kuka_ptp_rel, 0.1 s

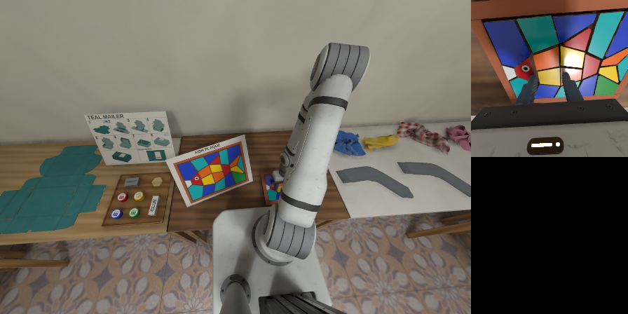R joints 22 44 141 -37 8 14, 306 -121 43, -20 -1 -98, 2 -100 0, 43. Torso joints 600. Base. Camera -5 145 819, 56 -4 -83, -8 -100 0

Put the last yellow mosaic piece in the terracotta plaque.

PTP_REL {A1 0.12, A2 -1.31, A3 0.23, A4 3.59, A5 0.90, A6 -3.74}
